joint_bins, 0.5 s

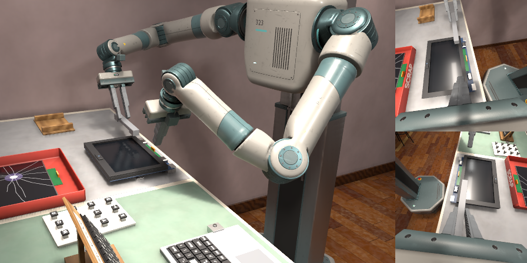R joints -10 78 0 114 -76 69 -62, 435 -419 78, 10 53 -84, 98 -19 -1, 22. L joints 43 8 -47 107 -116 98 -29, 497 -112 90, -11 -54 -84, -98 20 0, 0. Torso joints 725. Base. Camera 1152 838 531, -61 -71 -34, -76 64 3

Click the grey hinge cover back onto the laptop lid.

189 87 77 168 77 149 202 0 128 128 128 128 128 128 128 0 128 128 128 128
